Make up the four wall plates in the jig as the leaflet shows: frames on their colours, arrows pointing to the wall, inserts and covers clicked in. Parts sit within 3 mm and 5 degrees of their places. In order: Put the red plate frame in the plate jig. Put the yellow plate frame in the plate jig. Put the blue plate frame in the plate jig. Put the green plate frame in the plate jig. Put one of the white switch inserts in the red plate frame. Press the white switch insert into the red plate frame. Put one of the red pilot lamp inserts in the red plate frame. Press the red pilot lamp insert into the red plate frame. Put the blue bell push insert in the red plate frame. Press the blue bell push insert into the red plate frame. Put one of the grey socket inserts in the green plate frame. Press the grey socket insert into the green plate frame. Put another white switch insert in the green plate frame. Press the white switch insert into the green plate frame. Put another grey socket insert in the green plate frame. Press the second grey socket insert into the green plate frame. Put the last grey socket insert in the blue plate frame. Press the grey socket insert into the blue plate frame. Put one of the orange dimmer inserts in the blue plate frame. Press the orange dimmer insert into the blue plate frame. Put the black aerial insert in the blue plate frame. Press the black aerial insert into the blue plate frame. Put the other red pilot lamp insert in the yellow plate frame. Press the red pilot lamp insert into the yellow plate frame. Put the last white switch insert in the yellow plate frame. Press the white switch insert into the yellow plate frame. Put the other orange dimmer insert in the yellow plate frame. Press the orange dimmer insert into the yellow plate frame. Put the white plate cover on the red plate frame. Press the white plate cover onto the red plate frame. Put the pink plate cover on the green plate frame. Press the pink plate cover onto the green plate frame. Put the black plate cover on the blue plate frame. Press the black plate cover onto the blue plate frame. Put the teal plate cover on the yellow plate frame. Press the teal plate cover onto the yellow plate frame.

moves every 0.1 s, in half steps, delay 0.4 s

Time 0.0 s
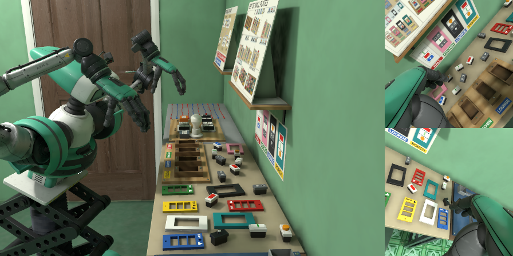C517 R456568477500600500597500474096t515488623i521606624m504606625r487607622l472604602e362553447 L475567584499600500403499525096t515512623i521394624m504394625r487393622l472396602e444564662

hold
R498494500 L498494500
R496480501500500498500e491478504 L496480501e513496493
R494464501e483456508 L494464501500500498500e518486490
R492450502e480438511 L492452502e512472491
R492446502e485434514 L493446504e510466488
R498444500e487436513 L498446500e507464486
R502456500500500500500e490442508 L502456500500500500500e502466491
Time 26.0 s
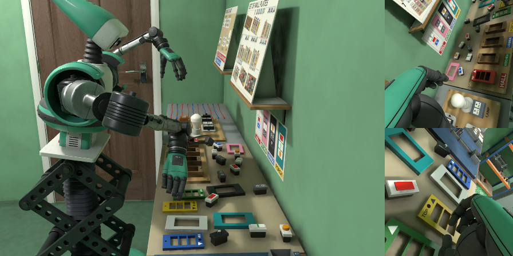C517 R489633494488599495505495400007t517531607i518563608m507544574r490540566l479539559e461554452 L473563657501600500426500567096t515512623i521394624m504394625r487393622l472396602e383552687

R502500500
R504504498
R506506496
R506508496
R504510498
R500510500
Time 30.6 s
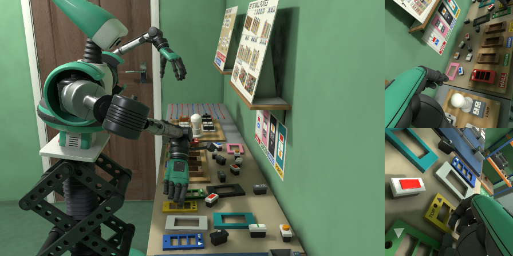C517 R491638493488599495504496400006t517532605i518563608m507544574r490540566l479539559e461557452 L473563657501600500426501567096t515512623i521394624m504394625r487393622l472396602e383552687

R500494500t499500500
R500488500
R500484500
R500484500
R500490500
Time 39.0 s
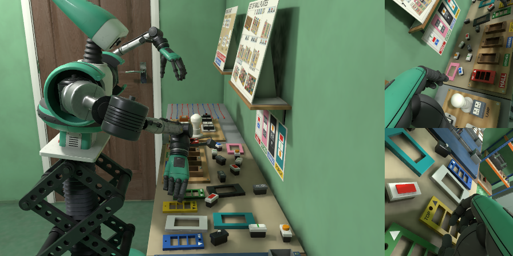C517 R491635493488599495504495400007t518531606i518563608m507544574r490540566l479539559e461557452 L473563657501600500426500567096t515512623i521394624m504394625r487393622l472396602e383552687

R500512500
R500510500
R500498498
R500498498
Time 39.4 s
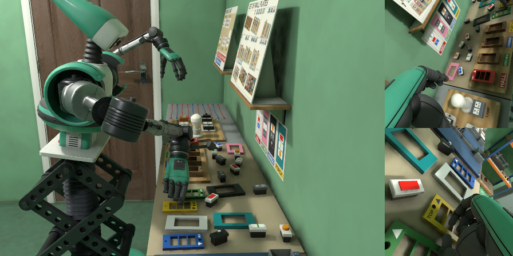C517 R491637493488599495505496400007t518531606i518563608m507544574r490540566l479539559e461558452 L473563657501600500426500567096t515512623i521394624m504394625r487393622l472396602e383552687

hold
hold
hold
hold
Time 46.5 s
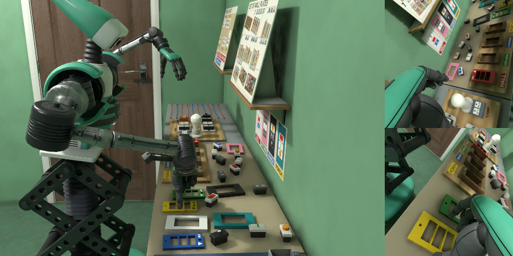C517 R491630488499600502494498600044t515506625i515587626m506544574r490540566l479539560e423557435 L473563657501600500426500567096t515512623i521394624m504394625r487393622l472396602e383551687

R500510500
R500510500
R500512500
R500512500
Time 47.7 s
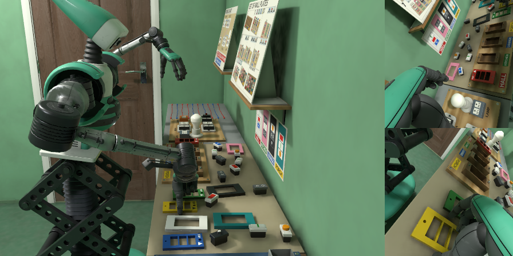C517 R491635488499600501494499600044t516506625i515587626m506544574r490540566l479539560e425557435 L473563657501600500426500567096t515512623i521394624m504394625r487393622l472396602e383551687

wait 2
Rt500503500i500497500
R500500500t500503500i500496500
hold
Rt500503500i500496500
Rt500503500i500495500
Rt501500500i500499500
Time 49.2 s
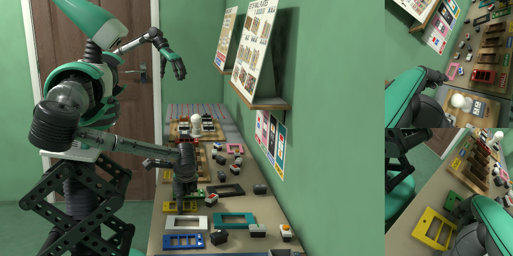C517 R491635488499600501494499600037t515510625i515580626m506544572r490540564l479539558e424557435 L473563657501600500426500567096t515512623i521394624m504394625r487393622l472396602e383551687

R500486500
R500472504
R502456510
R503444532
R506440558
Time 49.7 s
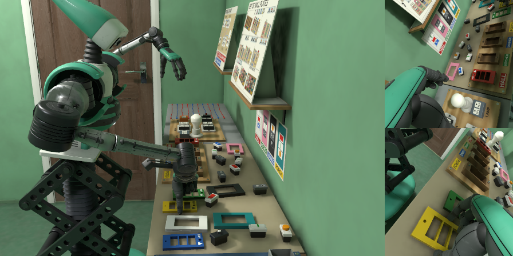C517 R491634488499600501494499600036t515510625i515580625m506544568r490541561l479540555e424557435 L473563657501600500426500567096t515512623i521394624m504394625r487393622l472396602e383552687

R508450588
R511466613
R513484629500502500500
R512494635e595482532
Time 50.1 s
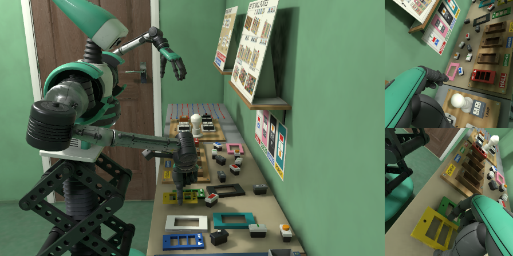C517 R491626491499600502494498600036t515510625i515580625m506544568r490541561l479540555e423557435 L473563657501600500426500567096t515512623i521394624m504394625r487393622l472396602e383551687

R510502631502502500500e596482540
R511508621e594484548
R508514600
R507516574
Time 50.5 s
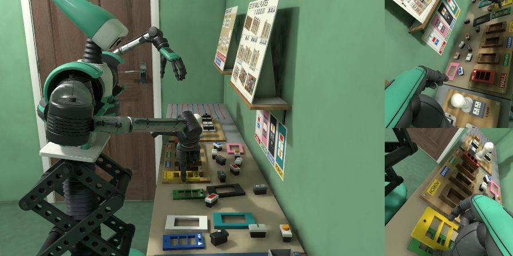C517 R494619512499600501495499600036t515510625i515580625m506544568r490541561l479540555e435555437 L473563657501600500426500567096t515512623i521394624m504394625r487393622l472396602e383551687

R504514544502502500500
R501510520
R500506504
hold
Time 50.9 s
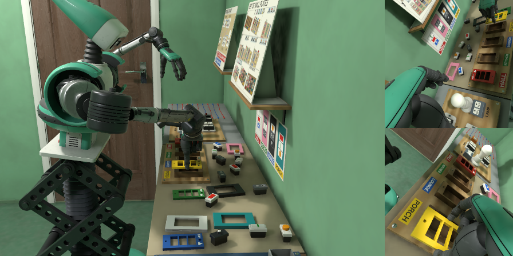C517 R496620537499600500495499600036t515510625i515580625m506544568r490541561l479540555e454551447 L473564657501600500426500567096t515512623i521394624m504394625r487393622l472396602e383552687

hold
hold
R500500500
R502504500498498498500
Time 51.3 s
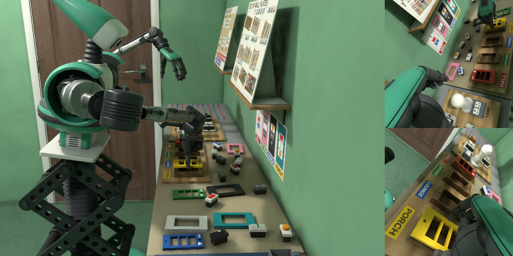C517 R497622544499600501496499600036t515510625i515580625m506544568r490541561l479540555e459552450 L473563657501600500426500567096t515512623i521394624m504394625r487393622l472396602e383552687

R504508500
R504510500
R502510500
R500510500
R500510500
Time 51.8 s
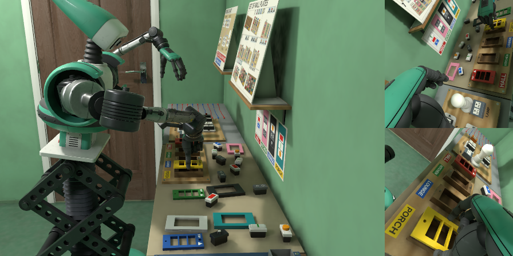C517 R497623544500600500495500600036t515510625i515580625m506544568r490541561l479540555e459552451 L473563657501600500426500567096t515512623i521394624m504394625r487393622l472396602e383552687

hold
R500502500
hold
hold
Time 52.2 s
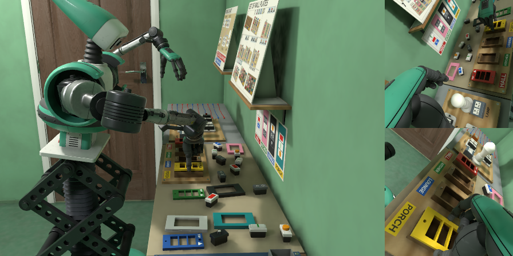C517 R497625544500600500495500600036t515510625i515580625m506544568r490541561l479540555e460553451 L473563657501600500426500567096t515512623i521394624m504394625r487393622l472396602e383552687

R500502500t499502500i500498500
R500504500t501500500i500500501
Rt500499500i500501500
Rt500498500i500502500
R500494500t500498500i500502499
R498486498t500497500i500503500
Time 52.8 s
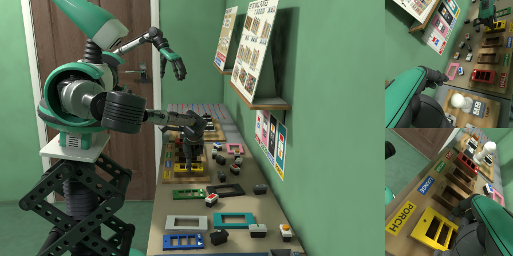C517 R497626544500600500495500600037t515510625i515580625m506544568r490541561l479540555e460553451 L473563657501600500426500567096t515512623i521394624m504394625r487393622l472396602e383552687

R498484496i500505500m500500502r500500502l500500502
R498486490t500499500m500500504
R499480470i500503500m500500504
R498474444m500500503r500500502l500500502e455492468
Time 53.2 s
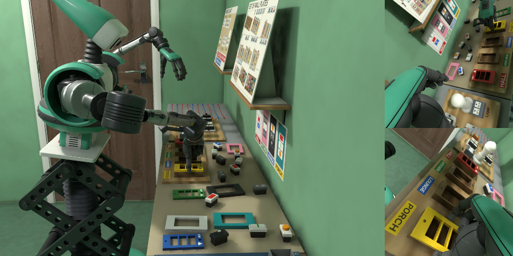C517 R497626544500600500495500600040t515508625i515582625m506544568r490541561l479540555e460553451 L473563657501600500426500567096t515512623i521394624m504394625r487393622l472396602e383552687

R498478410m500500502e434494457
R497484384r500500502
R496494368500498500500l500499501
R496496362r500499501
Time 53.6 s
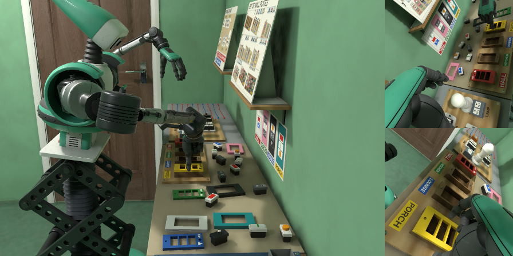C517 R497622539500600500495500600044t515506625i515587625m506544572r490541563l478540557e457553449 L473564657501600500426500567096t515512623i521394624m504394625r487393622l472396602e383552687

R494500358r500499501
R494500356498498502500
R496502356l501500500
R496502356498498502500
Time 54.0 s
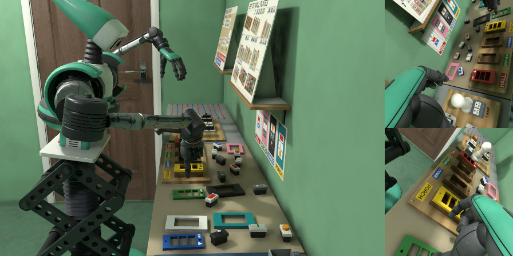C517 R496619515500600501495499600044t515506625i515587625m506544574r490541565l478539559e440554439 L473563657501600500426500567096t515512623i521394624m504394625r487393622l472396602e383552687

R496502356498498502500
R496504356
R496516364498498500500
R495528376
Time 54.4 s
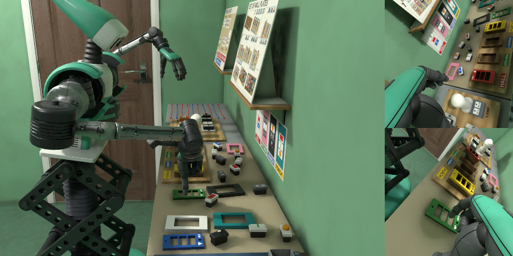C517 R495619485500600502494498600044t515506625i515587625m506544574r490540566l479539559e424556435 L473563657501600500426501567096t515512623i521394624m504394625r487393622l472396602e383552687

R496538402498498502500
R499544430
R500536460
R501522482
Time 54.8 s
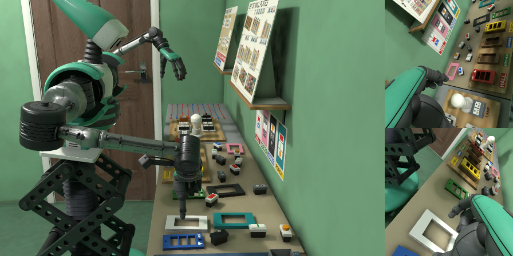C517 R494620460500600502493498600044t515506625i515587625m506544574r490540566l479539559e419557434 L473563657501600500426500567096t515512623i521394624m504394625r487393622l472396602e383552687

R500510496
hold
hold
hold
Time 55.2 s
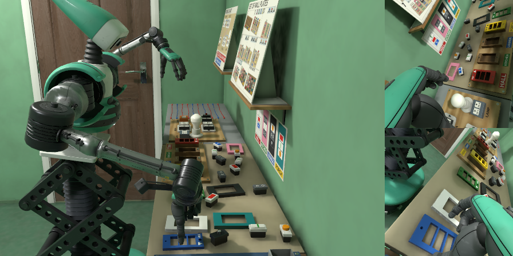C517 R493629444499600502492498600044t515506625i515587625m506544574r490540566l479539559e422557435 L473563657501600500426500567096t515512623i521394624m504394625r487393622l472396602e383552687

R500502500
R498506500
R498510500
R498512500
R500512500
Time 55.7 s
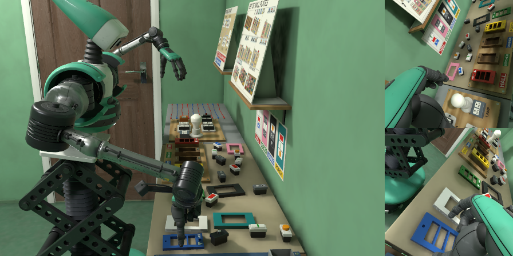C517 R493630443499600501492499600044t515506625i515587625m506544574r490540566l479539559e423557435 L473563657501600500426500567096t515512623i521394624m504394625r487393622l472396602e383552687

R500512500
R500510500
R498510500
R500512500500500498500
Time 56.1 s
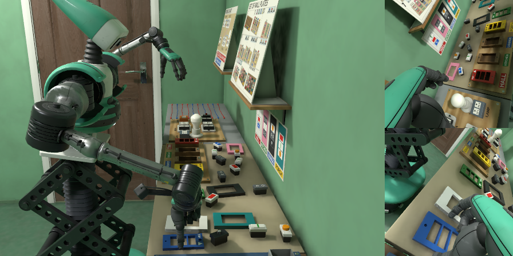C517 R493632443499600501492499600044t515506625i515587625m506544574r490540566l479539559e423557435 L473563657501600500426500567096t515512623i521394624m504394625r487393622l472396602e383552687

R500512500
R500508500
R500500500
hold
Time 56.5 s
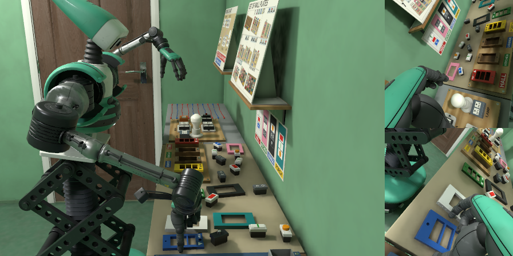C517 R493634443499600501492499600044t515506625i515587625m506544574r490540566l479539559e424558435 L473563657501600500426500567096t515512623i521394624m504394625r487393622l472396602e383552687

hold
hold
R498500500
hold
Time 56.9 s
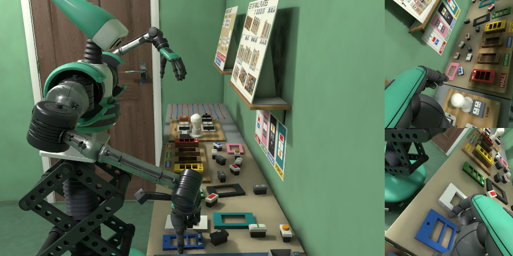C517 R493635443500600500492500600045t515506625i515587625m506544574r490540566l479539559e424558435 L473564657501600500426501567096t515512623i521394624m504394625r487393622l472396602e383552687

Rt500503500i500495500
hold
Ri500495500
Rt500503500i500495500
Rt500503500i500495500
Rt500504500i500495500
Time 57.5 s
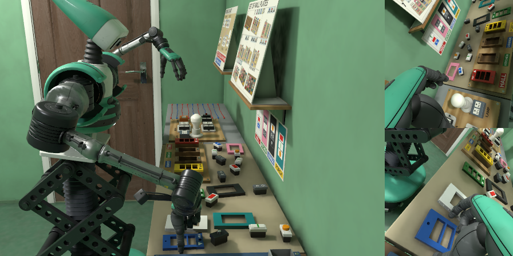C517 R493635443500600501492499600043t515506625i515586625m506544574r490540566l479539559e424558435 L473563657501600500426500567096t515512623i521394624m504394625r487393622l472396602e383552687

Rt500499500i500499500
Rt500504500i500496500m500500499r500500499l500500499
Rm500500497r500500497l500500498
Rt500505500l500500497
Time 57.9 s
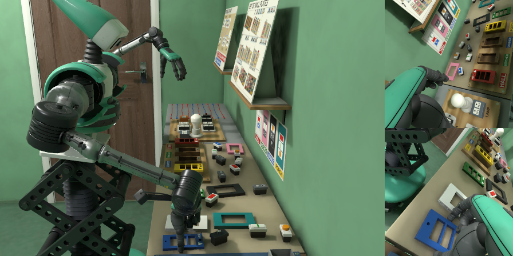C517 R493635443500600501492499600039t515508625i515580625m506544574r490540566l479539559e424558435 L473563657501600500426500567096t515512623i521394624m504394625r487393622l472396602e383552687

Rt500505500i501496500m500500497r500500497
Rm500500497l500501498
Rr499501498
R500496500
R500490500
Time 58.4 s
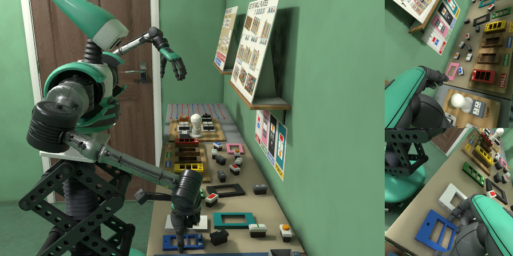C517 R493635443500600501492499600038t515508625i515578626m506544571r491540563l479539557e424558435 L473563657501600500426500567096t515512623i521394624m504394625r487393622l472396602e383552687

R500478502
R500464508
R501448524
R500440548
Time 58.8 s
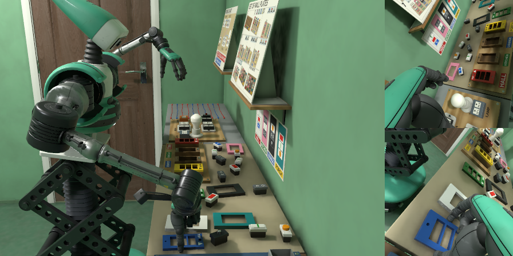C517 R493634443500600501492499600037t515509625i515578626m506544569r490541561l478540555e423558435 L473563657501600500426500567096t515512623i521394624m504394625r487393622l472396602e383552687

R501440576
R502452604
R501468622
R498484630502502500500
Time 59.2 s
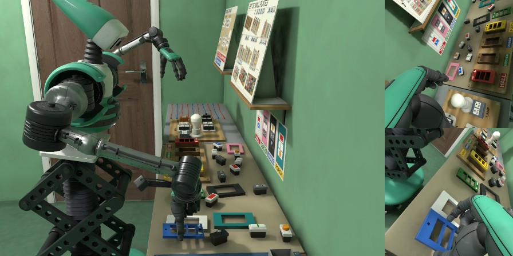C517 R493626447500600501492499600037t515509625i515578626m506544568r490541561l478540555e421557435 L473563657501600500426500567096t515512623i521394624m504394625r487393622l472396602e383552687

R498492634
R500498634
R500500634
R500502636502502500500t501505500i500495499
